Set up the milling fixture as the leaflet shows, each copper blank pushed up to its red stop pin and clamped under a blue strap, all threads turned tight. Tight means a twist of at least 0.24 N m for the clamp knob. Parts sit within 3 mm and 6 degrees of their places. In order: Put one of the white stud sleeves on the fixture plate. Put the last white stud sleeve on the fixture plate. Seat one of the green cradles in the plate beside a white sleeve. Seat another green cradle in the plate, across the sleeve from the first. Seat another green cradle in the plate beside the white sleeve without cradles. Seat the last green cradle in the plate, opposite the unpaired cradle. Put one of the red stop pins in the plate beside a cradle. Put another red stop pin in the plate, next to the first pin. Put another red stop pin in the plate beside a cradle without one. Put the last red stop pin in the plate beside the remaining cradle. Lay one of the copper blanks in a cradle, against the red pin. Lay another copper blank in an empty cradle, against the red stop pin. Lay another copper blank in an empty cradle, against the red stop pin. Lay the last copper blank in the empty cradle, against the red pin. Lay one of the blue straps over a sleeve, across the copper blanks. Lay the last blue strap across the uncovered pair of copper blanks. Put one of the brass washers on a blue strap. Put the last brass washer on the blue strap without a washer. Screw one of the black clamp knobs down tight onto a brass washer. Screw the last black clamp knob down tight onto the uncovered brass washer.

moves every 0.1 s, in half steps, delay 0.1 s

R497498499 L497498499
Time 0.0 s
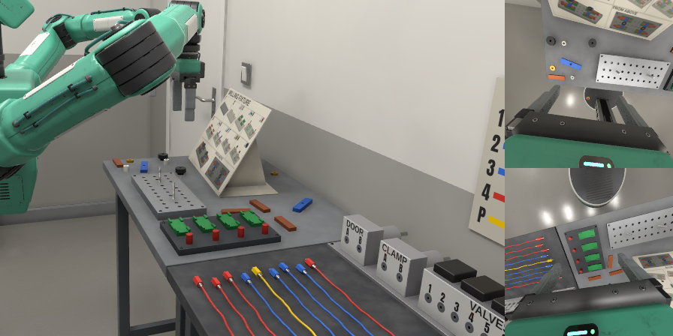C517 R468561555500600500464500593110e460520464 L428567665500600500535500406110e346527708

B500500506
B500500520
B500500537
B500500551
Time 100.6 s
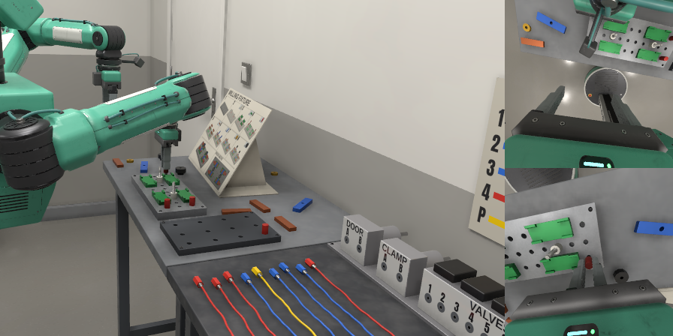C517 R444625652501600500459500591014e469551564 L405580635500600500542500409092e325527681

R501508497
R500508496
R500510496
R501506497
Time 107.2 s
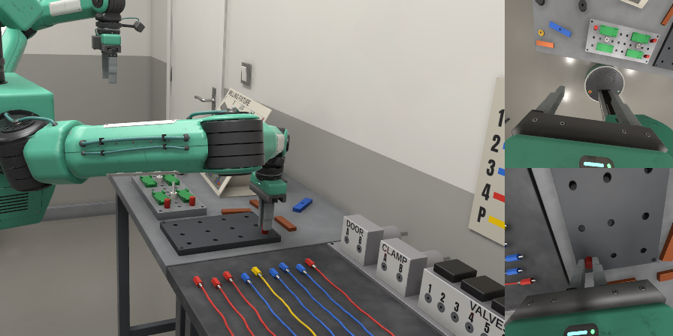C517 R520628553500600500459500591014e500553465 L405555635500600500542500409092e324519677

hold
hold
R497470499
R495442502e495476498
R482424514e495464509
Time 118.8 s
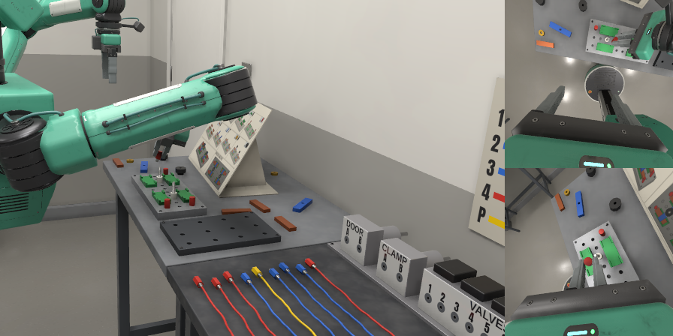C517 R438608634470581550595519527014e492539525 L405555635500600500542500409092e324519676

R440524557517474469500
R453544542509484481500e461498571
R475552522505494491500
R495554504
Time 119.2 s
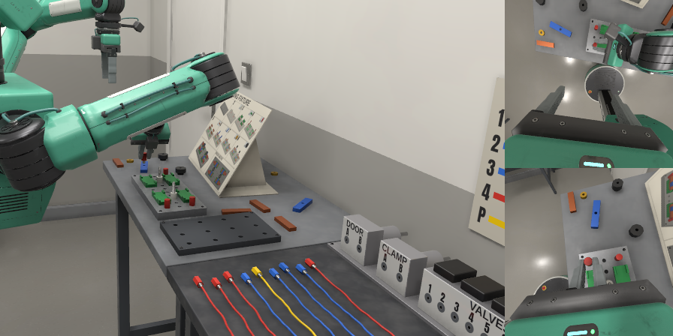C517 R428616644476582553591500541014e484537540 L404555635500600500542500409092e324519676

R502544495
R500528496
R498512496
hold
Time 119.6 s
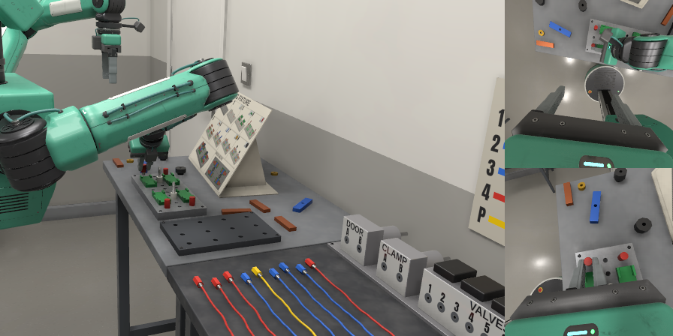C517 R428623644476581553591500541014e484540542 L405555635500600500542500409092e324519676

R499498498
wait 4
R498498496
hold
hold
hold
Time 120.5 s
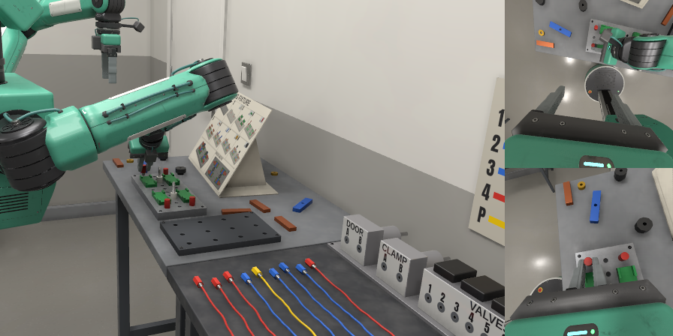C517 R428624644476581553591500541014e484540542 L405555635500600500542500409092e324519676

R499502498
R499508498
R499510498
R499510498
R500508496
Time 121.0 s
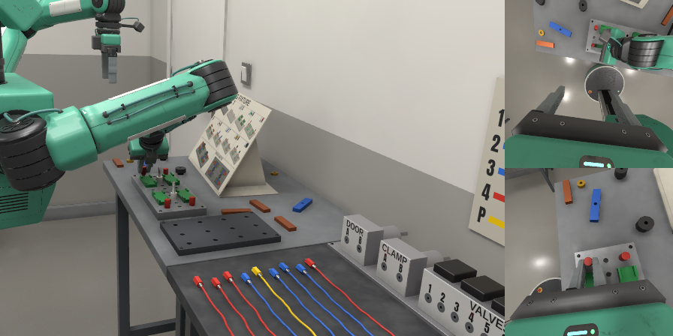C517 R428625645476582553591500541014e484541543 L405555635500600500542500409092e324519676

R500508496
R499510498
R499510498
hold
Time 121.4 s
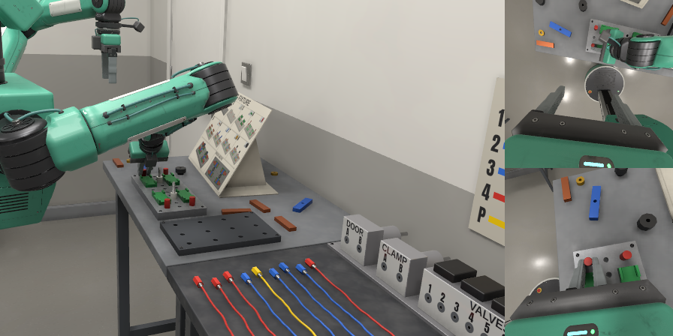C517 R428628645476581553591500541014e484542543 L405555635500600500542500409092e324519677

hold
hold
R500502496500500500511
R500498496
hold
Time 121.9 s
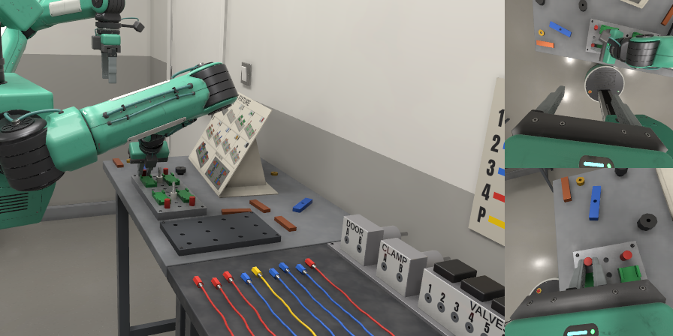C517 R428628645476581554591500541018e484542543 L405555635500600500542500409092e324519677

hold
hold
hold
hold
R498468496497500499500 L495518519500516500460
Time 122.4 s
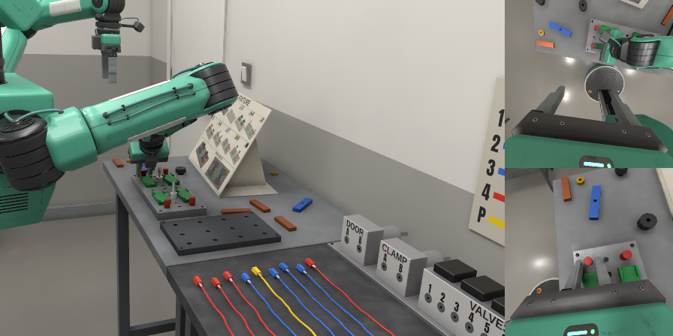C517 R428628644476581553591500541025e484542543 L405555635500600500542500409092e324519676

R500438496492500497500 L490540542500534500460
R505418487487500495500 L484556559500546500460
R512412473483498492500e494454476 L484564568500554500475
R530426448481498491500e503456462 L486566572500556500500
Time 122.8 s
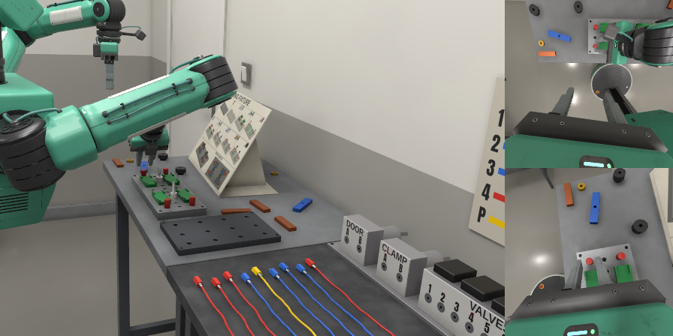C517 R429616643478585549591500541025e484537541 L403562643500600500521500402051e320527681

R546448425481500491500e515466445 L486566572502556499500
R555474411482500493500e521478438 L487566569502558499500
R557494405482500493500 L485568570502558499500
R559502405479500492500 L485568574500556500500
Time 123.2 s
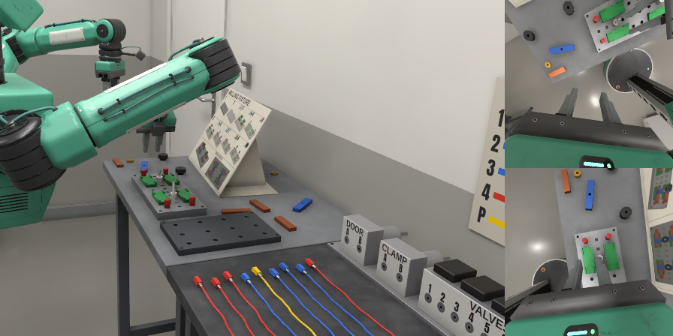C517 R438605629484592537591500541025e486528529 L400578660500600500477500403044e312541685

R559502405479500492500 L485568574500556500500e469540503
R559502405481500491500 L484566573502558499500
R560502402480500489500e511488436 L484566573502558499500
R560502402478500490500e508488438 L486568572502558499500
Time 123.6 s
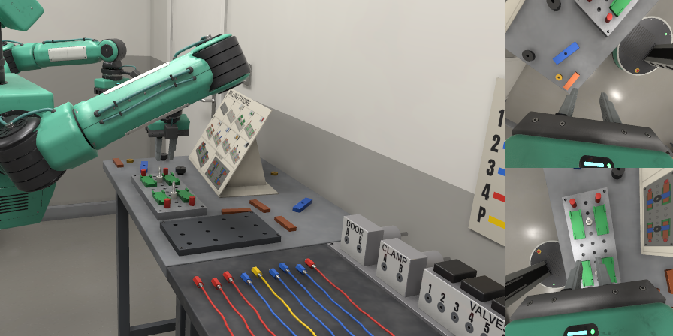C517 R451605609490597523591500541025e491526514 L396593677499600499438499421044e305551686

R560502404479500492500e508492438 L487570569501556497500
R558502407482500493500 L491576559501544497500
R556500412482500493500 L496584541502530499500
R546502425483500492500 L505584515
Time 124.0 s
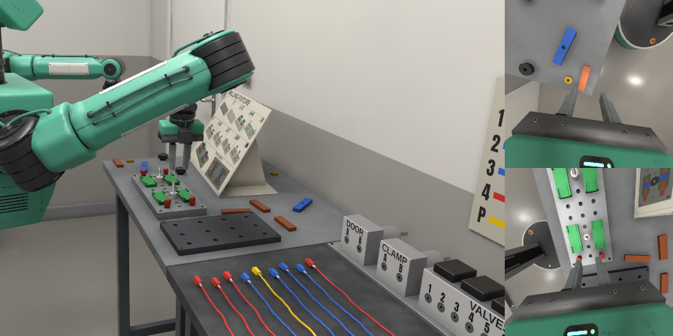C517 R465605587496600507591500541025e493524496 L393612693500600499411500454044e301560686

R534502444489500494500 L510574493502504499500
R519500468494500496500 L511556484
L508536483e515500504
L504516489
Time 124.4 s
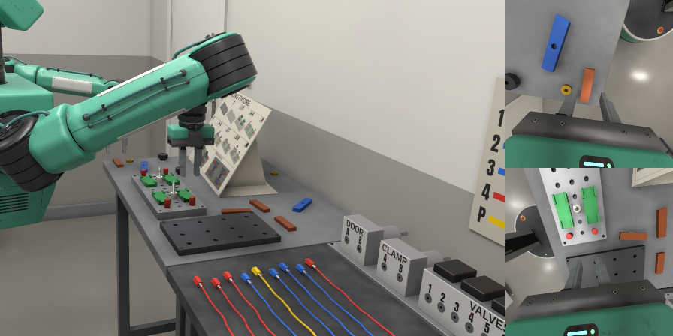C517 R471605577500600501591500541025e493524491 L395627693500600500409500458044e303562687

hold
hold
hold
hold
hold
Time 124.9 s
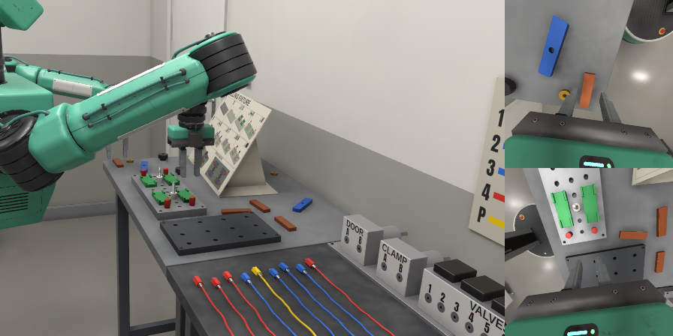C517 R471605577500600500591500541025e493524491 L396628692500600500410500457044e303562687

L500496496
R500500496 L502496495
hold
hold
L499498498
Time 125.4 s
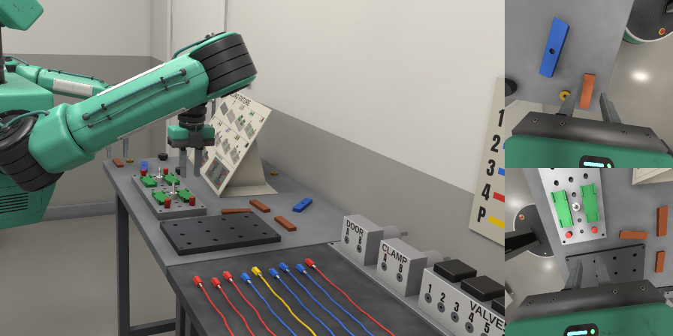C517 R471606577500600500591500541025e493524491 L396628692500600500410500457044e303562687

R499498498 L499500498
L503510497
L505522496
L505526496
L503524497
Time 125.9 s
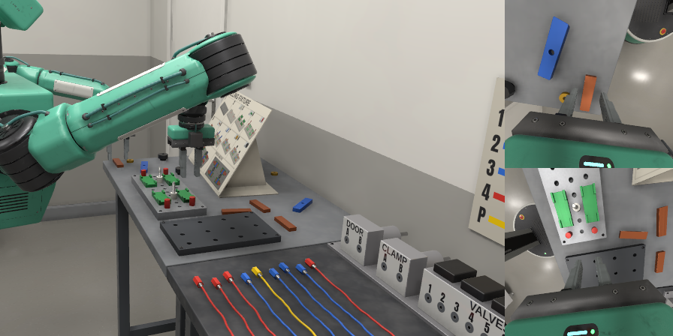C517 R471605577500600500591500541025e493524491 L397632692500600500410500457044e305563687

L498514496
hold
hold
L501496497500500500466
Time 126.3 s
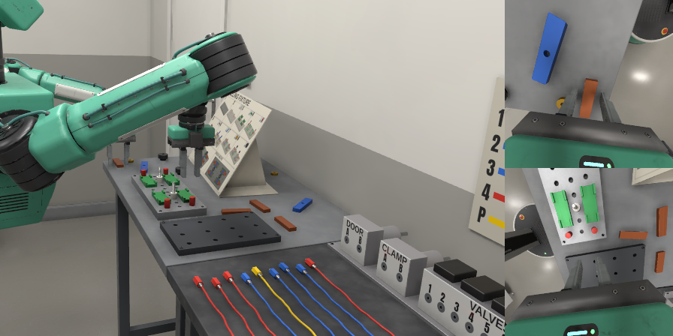C517 R471605577500600500591500541025e493524491 L397635691500600500410500457044e305563687

hold
hold
hold
hold
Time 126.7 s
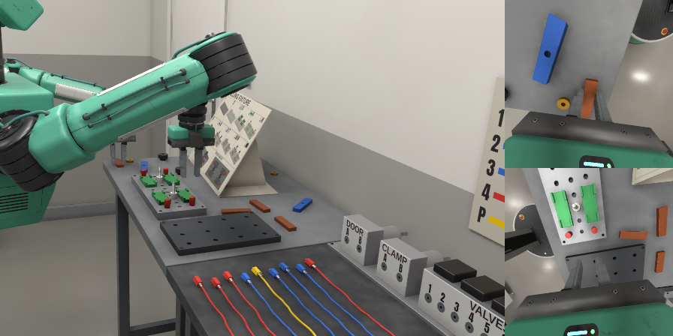C517 R471605577500600500591500541025e493524491 L397635691500600500410500457022e305563688

hold
L499468498
L501438497
L504414489e504476498
L510406478e511472500
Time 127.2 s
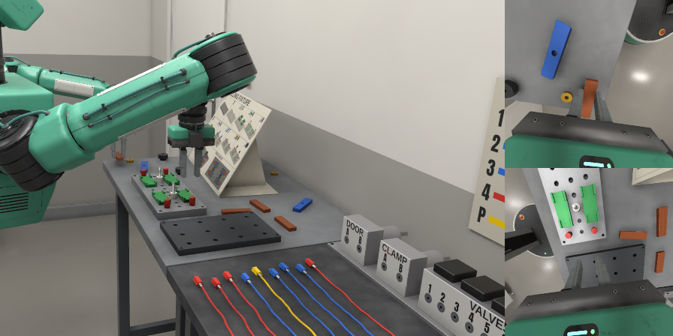C517 R471606577500600500591500541025e493524491 L397624691500600500410500457021e304560687

Re498496505 L527418453e530470504
L543442429e553468507
L551470412e565472509
L555488406500502500500e573474507
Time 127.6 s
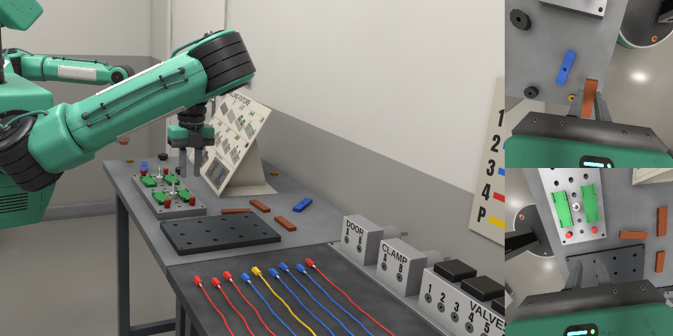C517 R471606577500600500591500541025e493523491 L404611680500600500410500457021e310555688

L556496403
L554496404
L555496406
L555498406e597478492
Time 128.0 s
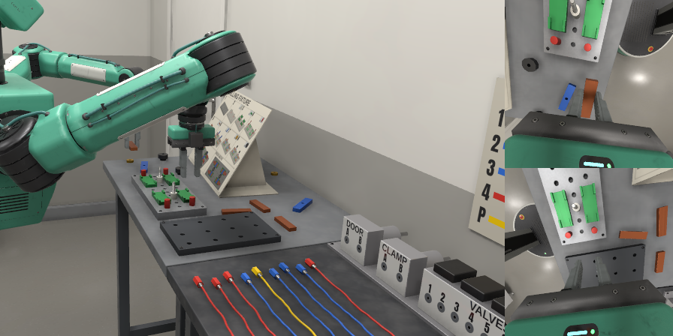C517 R471605577500600500591500541025e492523491 L418611657500600500409500458021e331550689

L556498403e597474488
L554500404e599476481
L550508410500502500500
L544520422
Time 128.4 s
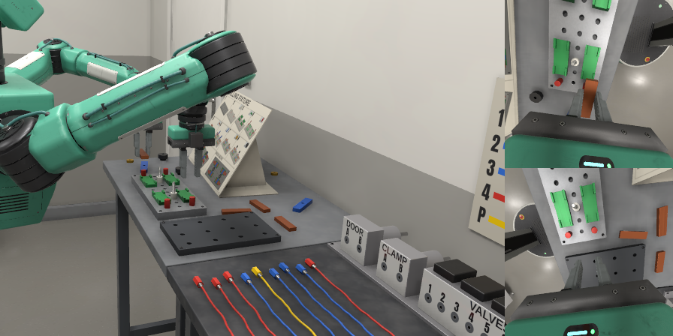C517 R471606577500600500591500541025e493523491 L429611639500600500409500458021e347545687

L527538451
L509550481
L499544498e512520501
L496530502e505514502
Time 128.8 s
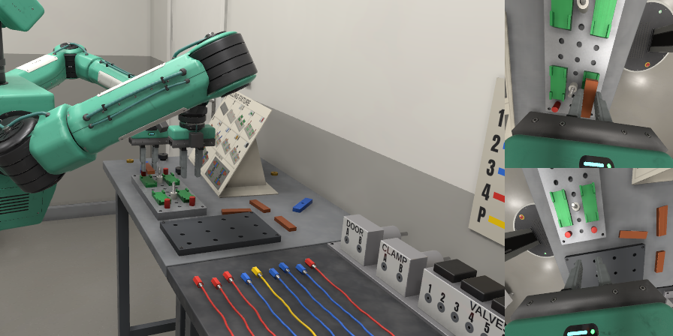C517 R471606577500600500591500541025e492523491 L434621631499600500409499459021e361548684

L497512499e503506501
hold
hold
hold
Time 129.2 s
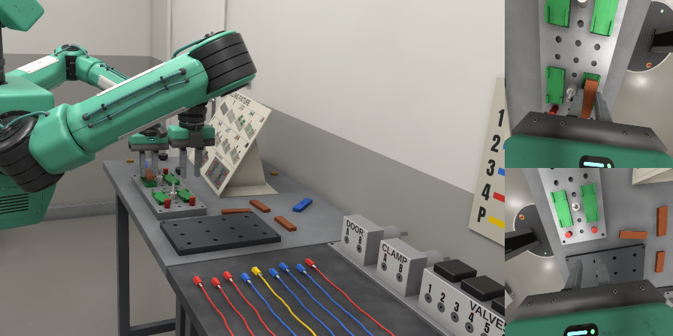C517 R471606577500600500591500541025e492523491 L434623631500600500409500459021e361549684

hold
hold
L498500501
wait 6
L497498499
L496502502
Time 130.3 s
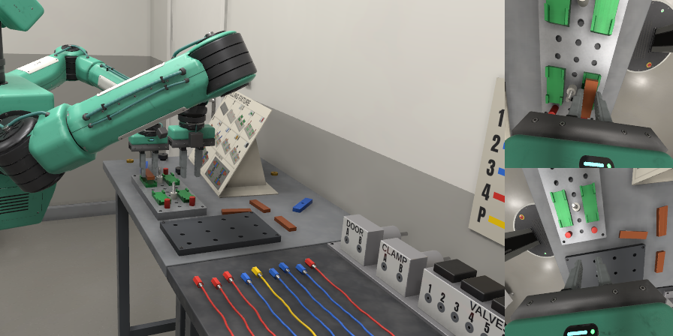C517 R471606577500600500591500541025e492523491 L434624631500600500409500459021e361549684

L496506502
L498506501
L497506499
L497506499
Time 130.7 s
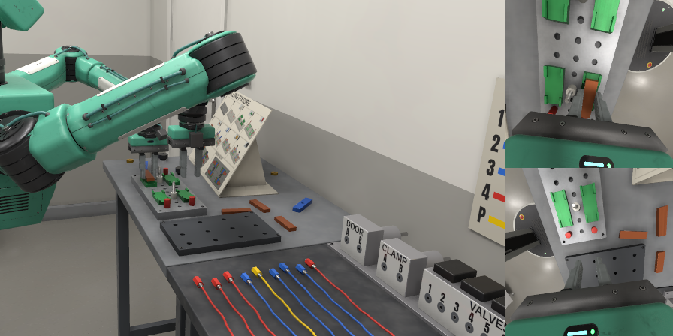C517 R471606577500600500591500541025e492523491 L434626631500600500409500459021e360550685

L498504501
L497500503
hold
hold
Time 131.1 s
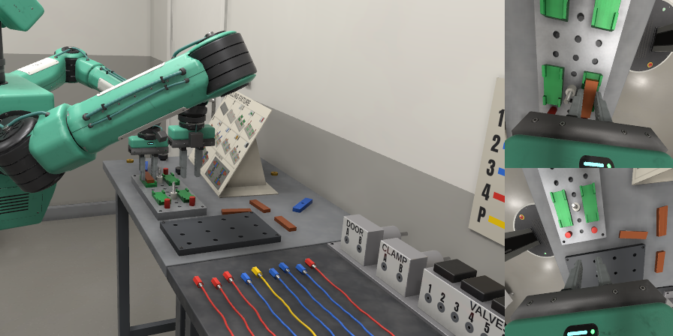C517 R471606577500600500591500541025e492523491 L434627632500600500409500459021e360551685

hold
L497498499500498500510
L497498499500498500507
hold
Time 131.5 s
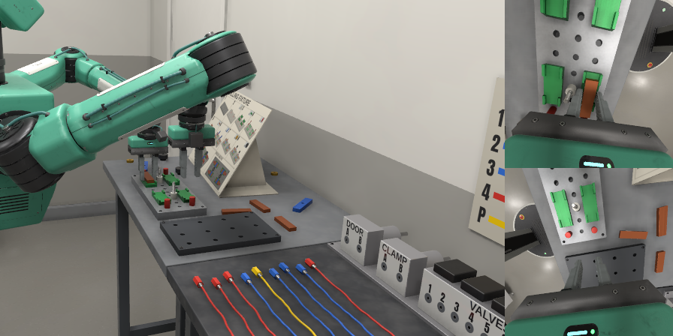C517 R471605577500600500591500541025e492523491 L433627632500600500409500458029e360551685

hold
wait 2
R517498473 L501472497
R536498447 L507444497
R549498426e503516422 L528430490500498500500e518466486
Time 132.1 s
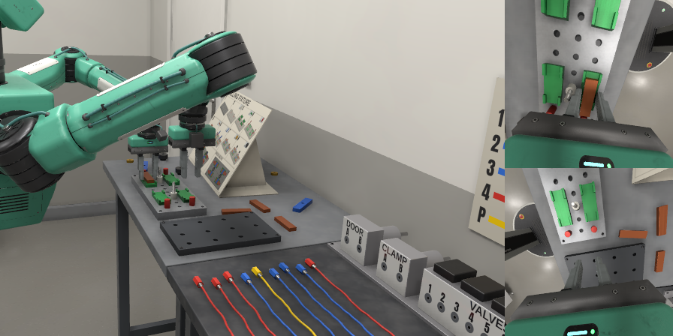C517 R473606575500600500591500541025e493524488 L434624632500600500409500458028e360550685

R553498422 L552434484500498500516
R547500433 L579454481501498497500
R535500450 L593480477502496499500
R517498475 L597494477500496500500e587496455
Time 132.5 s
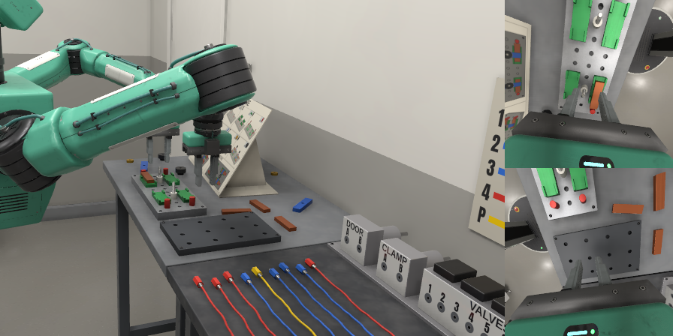C517 R485606559500600501591500541025e493529467 L447611629500600500410500456044e372544678

R503498492 L595498478500496500500
L594498476
L594500476501496497500
L597500477501496497500
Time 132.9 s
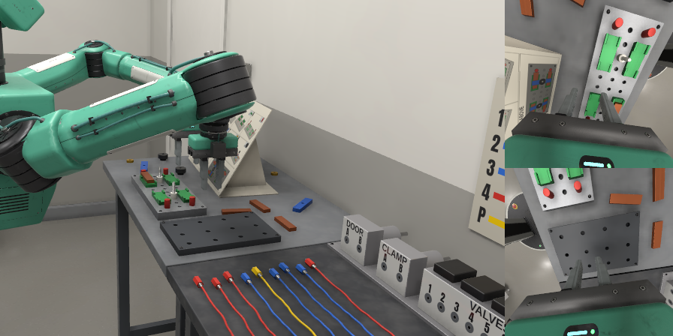C517 R486606557500600500591500541025e493530466 L469611624499600500411499454044e391545667

L597500477e577514436
L594500476501496497500e576516430
L594500476e574522424
L595502478501496497500e574528415
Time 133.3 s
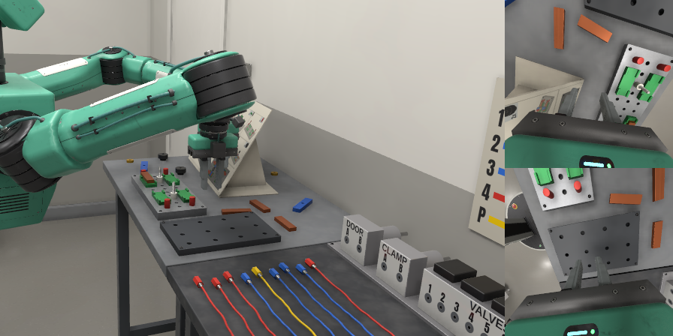C517 R486606557500600500591500541025e493530466 L491611618499600500413499451044e407548652

L595506478e574532404
L585524476501498497500e570542400
L574542474501498497500e561552399
L547560477
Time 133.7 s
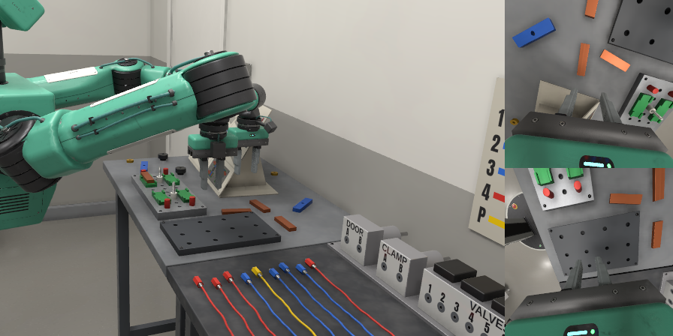C517 R486606556500600500591500541025e493530466 L511615613499600500414499450044e421556631

L523566483
L510554489
L507534490
L503516492
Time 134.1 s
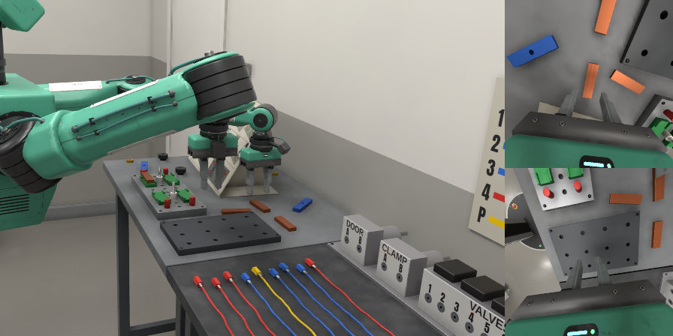C517 R486606557500600500591500541025e493530466 L517627609499600500414499449044e425565624

hold
hold
hold
hold
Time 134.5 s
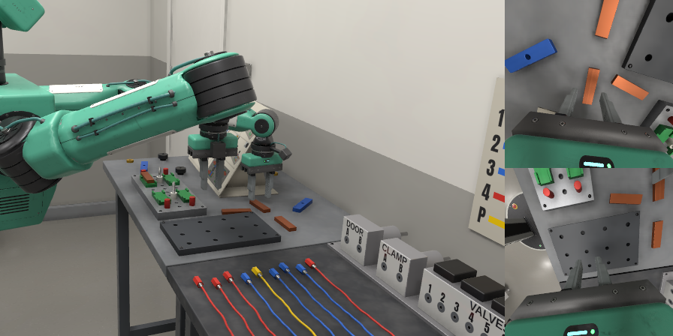C517 R486606557500600500591500541025e493530466 L518628608500600500414500449044e425565624

hold
R496498502
R495496502 L494498501
hold
hold
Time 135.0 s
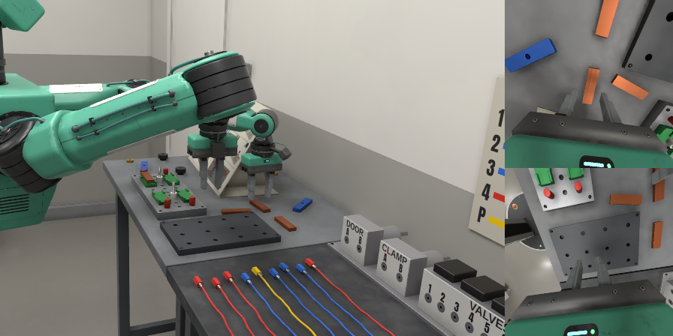C517 R486605557500600500591500541025e493530467 L517629609500600500414500449044e425565624

hold
R498498501 L495510498
L495524498
L494528501
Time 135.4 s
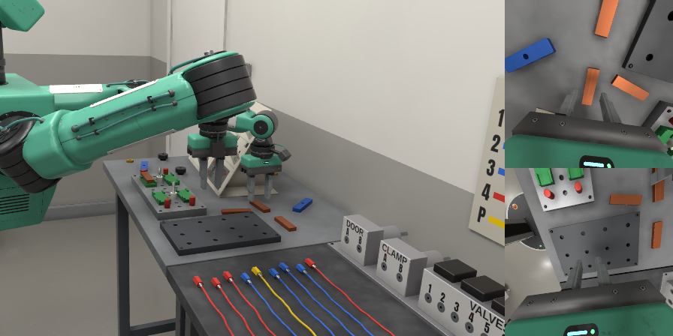C517 R486605557500600500591500541025e493529467 L517631608500600500414500449044e425567625

L496524500
L496514500
hold
hold
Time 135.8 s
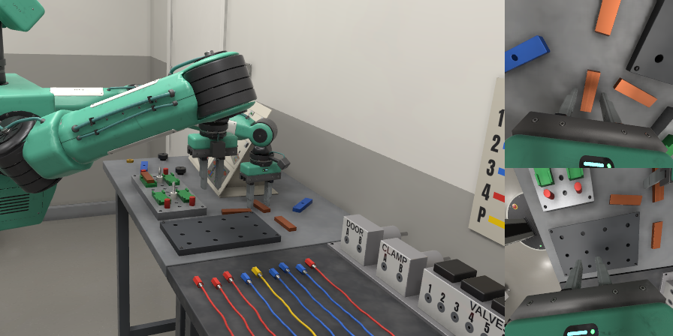C517 R486605557500600500591500541025e493529467 L517635608500600500414500449044e425569625

L496498500500500500466
hold
hold
hold
hold
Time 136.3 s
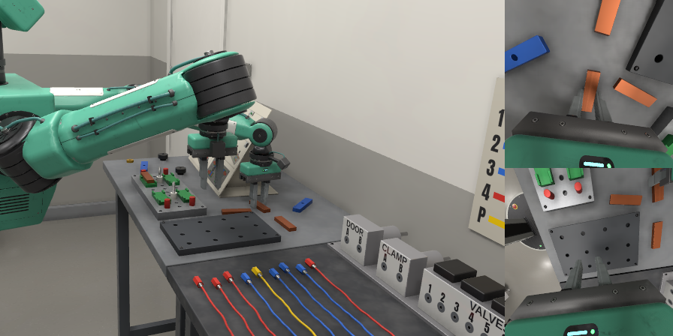C517 R486605557500600500591500541025e493529467 L517635608500600500414500449022e425569625

hold
L496470502500502500500
L496442502e499470494
L491420500500502500500e497456499
L480410498500504500500e490450513
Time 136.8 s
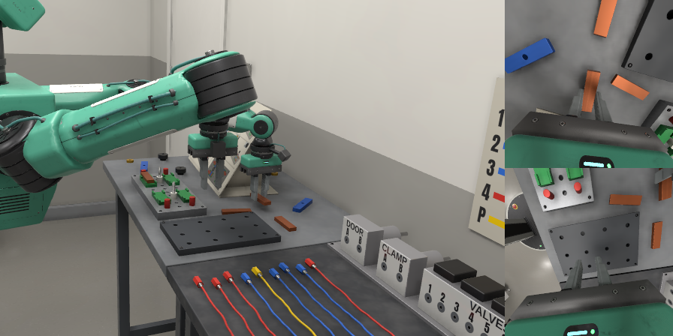C517 R486605557500600500591500541025e493529467 L517625608500600500413500451022e425562625

L455418498500504500500e474444544
L429434498500504500500
L409460496498504501500
L397482495498504501500
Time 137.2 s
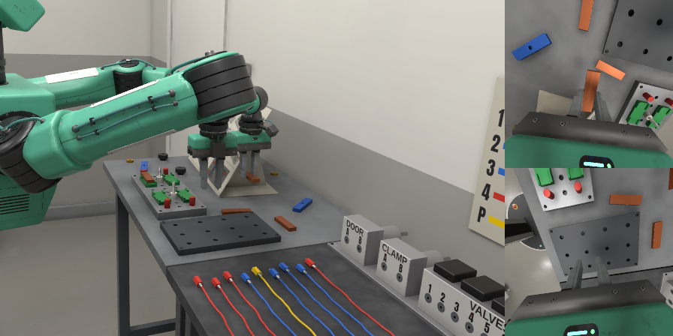C517 R486605557500600500591500541025e493529467 L503611607500600501411501453022e416550641

L395494494498506501500e445476574
L396498493e446478565
L395500494499504503500e447482558
L396502493499504503500e447488554
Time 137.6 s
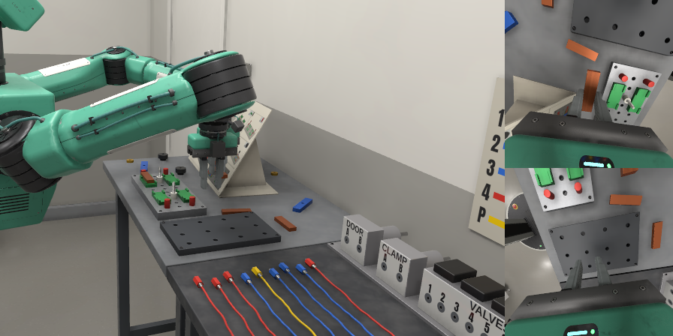C517 R486605557500600500591500541025e493529467 L481611606501600500410501457022e403544656

L404514494e456496543
L420528496498502501500e465506535
L453542497e484520522
L482548499e503526507
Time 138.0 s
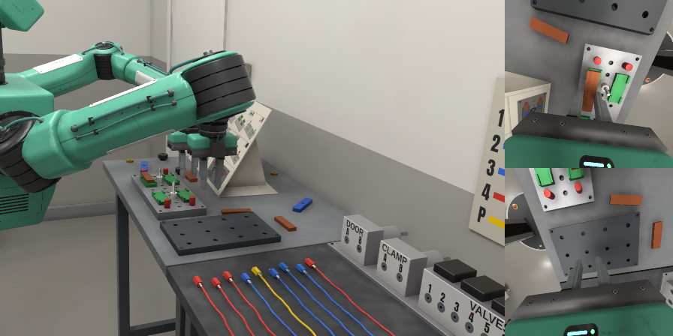C517 R486605557500600500591500541025e493530466 L465617605500600500409500458022e395545664

L496542500
L497528499
L497512499
hold
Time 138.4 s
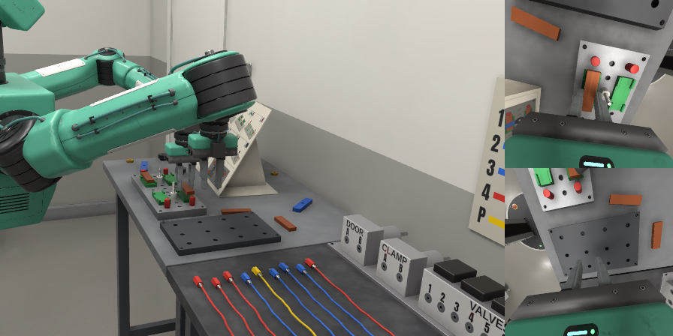C517 R486605557500600500591500541025e493529467 L465624605500600500409500458022e396548664

hold
hold
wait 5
L499498498500502500500
L499502498
